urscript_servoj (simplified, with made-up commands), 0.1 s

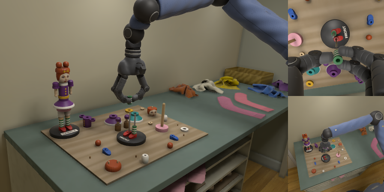R joints 124 13 -114 96 -71 31 115, 758 50 166, 1 0 -100, 55 83 0, 5, tips 0 -15 158, 15 13 160, -15 12 160. Torso joints 512. Camera 290 885 488, 42 -86 -30, -89 -46 6
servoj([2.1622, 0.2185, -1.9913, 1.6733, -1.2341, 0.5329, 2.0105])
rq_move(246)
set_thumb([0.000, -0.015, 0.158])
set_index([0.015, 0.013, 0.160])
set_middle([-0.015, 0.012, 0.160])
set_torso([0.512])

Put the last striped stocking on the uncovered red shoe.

servoj([2.1554, 0.2225, -1.9893, 1.6781, -1.2289, 0.5272, 2.0142])
rq_move(255)
set_thumb([0.000, -0.013, 0.157])
set_index([0.015, 0.009, 0.158])
set_middle([-0.015, 0.010, 0.159])
